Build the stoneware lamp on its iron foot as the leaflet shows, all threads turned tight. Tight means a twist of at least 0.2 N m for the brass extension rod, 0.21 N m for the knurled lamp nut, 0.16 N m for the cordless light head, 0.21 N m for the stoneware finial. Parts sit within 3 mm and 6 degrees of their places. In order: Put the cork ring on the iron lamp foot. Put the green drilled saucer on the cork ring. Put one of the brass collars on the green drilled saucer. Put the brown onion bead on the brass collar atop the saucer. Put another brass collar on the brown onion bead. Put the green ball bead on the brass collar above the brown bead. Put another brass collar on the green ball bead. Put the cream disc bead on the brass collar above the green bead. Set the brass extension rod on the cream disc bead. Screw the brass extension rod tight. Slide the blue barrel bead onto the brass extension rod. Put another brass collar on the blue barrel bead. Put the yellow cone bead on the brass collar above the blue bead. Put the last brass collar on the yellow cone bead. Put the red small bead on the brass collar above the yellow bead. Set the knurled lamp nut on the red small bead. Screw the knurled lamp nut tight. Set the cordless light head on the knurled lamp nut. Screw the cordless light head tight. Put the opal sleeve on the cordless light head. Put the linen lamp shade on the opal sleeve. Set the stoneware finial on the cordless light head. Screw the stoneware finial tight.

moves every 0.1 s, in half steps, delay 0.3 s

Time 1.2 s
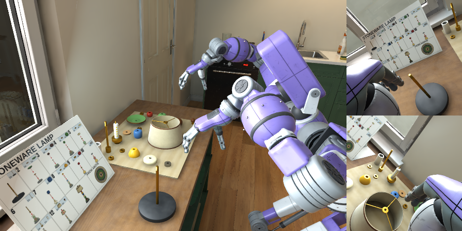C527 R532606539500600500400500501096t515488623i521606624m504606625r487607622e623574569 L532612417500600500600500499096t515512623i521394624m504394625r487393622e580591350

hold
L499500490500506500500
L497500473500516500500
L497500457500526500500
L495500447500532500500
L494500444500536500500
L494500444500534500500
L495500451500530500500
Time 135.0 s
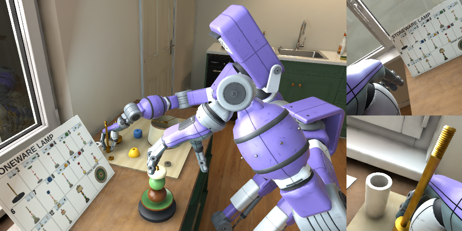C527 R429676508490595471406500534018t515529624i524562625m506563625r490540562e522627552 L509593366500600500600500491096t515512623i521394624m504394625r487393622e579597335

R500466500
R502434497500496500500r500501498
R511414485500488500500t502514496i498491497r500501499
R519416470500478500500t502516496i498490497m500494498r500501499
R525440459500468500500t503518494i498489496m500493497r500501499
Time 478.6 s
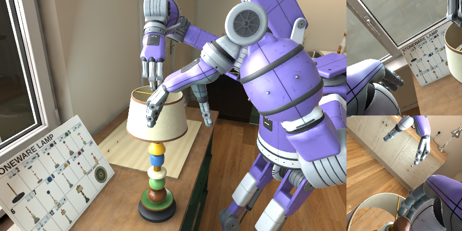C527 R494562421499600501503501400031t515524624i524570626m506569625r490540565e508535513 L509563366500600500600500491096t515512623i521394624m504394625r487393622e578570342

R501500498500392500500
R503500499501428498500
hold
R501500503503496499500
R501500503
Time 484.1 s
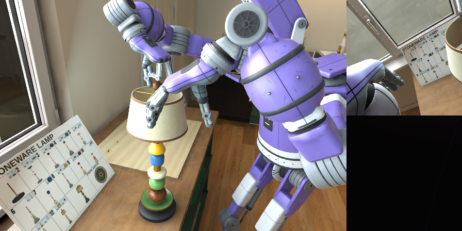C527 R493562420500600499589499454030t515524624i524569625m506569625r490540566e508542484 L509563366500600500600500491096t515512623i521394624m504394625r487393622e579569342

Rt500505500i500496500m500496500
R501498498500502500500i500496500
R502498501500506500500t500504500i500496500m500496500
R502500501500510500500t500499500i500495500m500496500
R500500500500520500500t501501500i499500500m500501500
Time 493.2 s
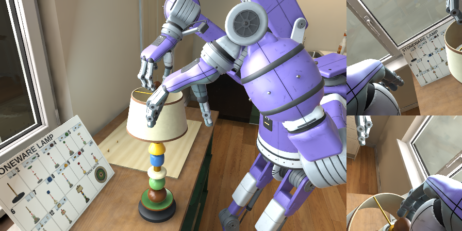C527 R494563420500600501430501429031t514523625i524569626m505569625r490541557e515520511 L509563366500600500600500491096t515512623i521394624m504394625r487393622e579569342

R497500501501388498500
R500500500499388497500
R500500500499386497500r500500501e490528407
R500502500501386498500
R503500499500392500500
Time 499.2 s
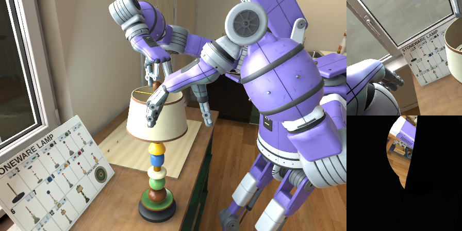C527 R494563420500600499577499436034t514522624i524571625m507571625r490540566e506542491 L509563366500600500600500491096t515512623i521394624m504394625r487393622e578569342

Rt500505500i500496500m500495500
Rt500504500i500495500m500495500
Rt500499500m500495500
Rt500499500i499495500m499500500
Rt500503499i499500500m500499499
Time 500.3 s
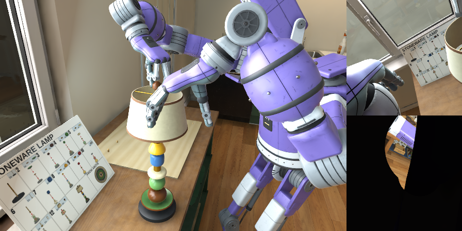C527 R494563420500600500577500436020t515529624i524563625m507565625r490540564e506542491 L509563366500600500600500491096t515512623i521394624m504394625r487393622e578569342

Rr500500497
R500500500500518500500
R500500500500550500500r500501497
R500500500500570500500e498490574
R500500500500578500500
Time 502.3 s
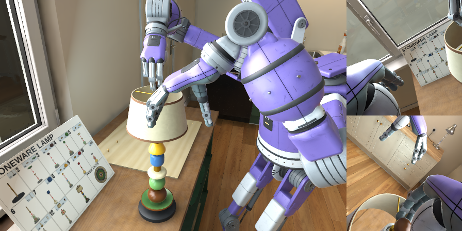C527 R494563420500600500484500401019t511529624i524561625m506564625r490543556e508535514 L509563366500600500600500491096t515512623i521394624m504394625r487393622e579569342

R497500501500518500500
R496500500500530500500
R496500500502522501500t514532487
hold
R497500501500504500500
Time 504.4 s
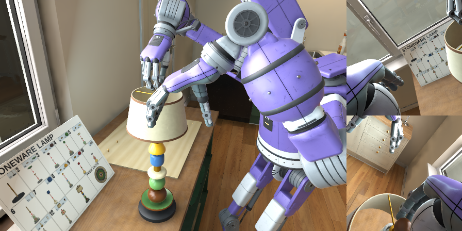C527 R494563420500600499452499412019t513529624i523561625m506564625r490543556e511528516 L509563366500600500600500491096t515512623i521394624m504394625r487393622e578569342

hold
Rt512525491i498490497m499487495
Rt504509498i499496499m500495498
R497498501503504499500t500499500i500501500m500501500
Rt500499500i500501500m500501500
R497500501t501499500i500502500m500501500
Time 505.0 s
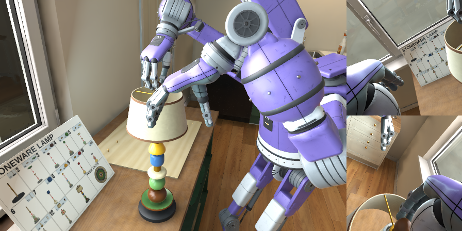C527 R494562420500600499442499418019t513529624i523561625m506565625r490543556e512526515 L509563366500600500600500491096t515512623i521394624m504394625r487393622e578569342

Rt501499500i500502500m500502500
Rt501495500i500505500m500505500r500499502
Rt501489500i500513500m500510500r500499505
Rm500509500r500499505
Rt501494500r500499506
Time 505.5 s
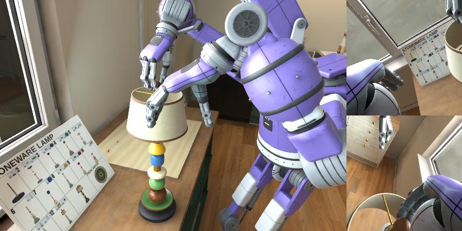C527 R494562420500600500441500419025t513526624i524565625m507567626r490543556e512526514 L509563366500600500600500491096t515512623i521394624m504394625r487393622e578569342

Rt501499500i500502500r500499505
Rr500499504
hold
hold
R500496500
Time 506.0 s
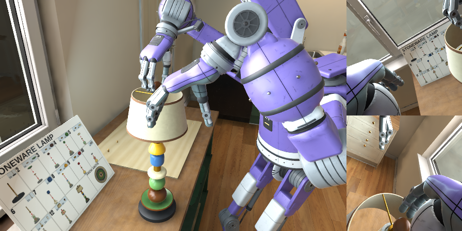C527 R494562420500600500441500419046t515516624i524577625m507577626r490541564e512526514 L509563366500600500600500491096t515512623i521394624m504394625r487393622e578569342

R502472501
R505450507
R522450531e518478526
R538462555e523482554
R550478574e525492571
R557490582
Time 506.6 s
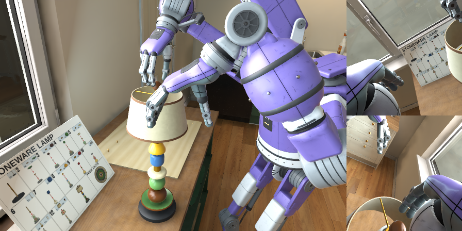C527 R494557421500600500441500419046t515516624i524577625m507577626r490540566e514524514 L509563366500600500600500491096t515512623i521394624m504394625r487393622e578569342

R561492584
R557496582
R547496567
R535496552
R519498527
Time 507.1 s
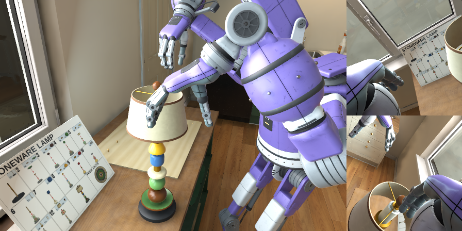C527 R508551440500600500441500419046t515516624i524577625m507577626r490540566e520522533 L509563366500600500600500491096t515512623i521394624m504394625r487393622e579569342

hold
hold
hold
hold
hold
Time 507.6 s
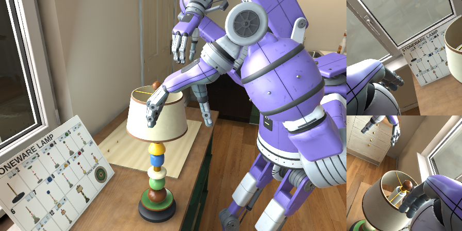C527 R516550452500600500441500419046t515516624i524577625m507577626r490540566e524525543 L509563366500600500600500491096t515512623i521394624m504394625r487393622e579569342

hold
hold
hold
hold
hold
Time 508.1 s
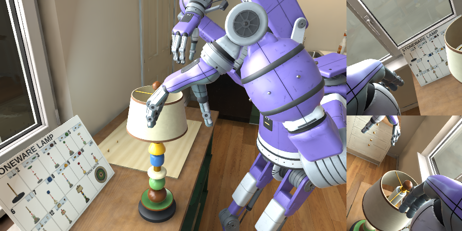C527 R516550452500600500441500419046t515516624i524577625m507577626r490540566e524525543 L509563366500600500600500491096t515512623i521394624m504394625r487393622e579569342

hold
hold
hold
hold
hold
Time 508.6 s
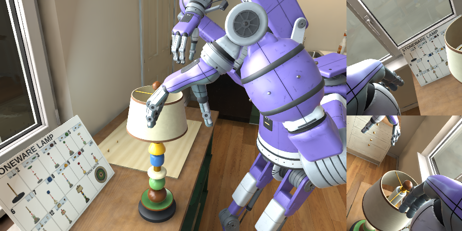C527 R516550451500600500441500419046t515516624i524577625m507577626r490540566e524525543 L509563366500600500600500491096t515512623i521394624m504394625r487393622e579569342

done
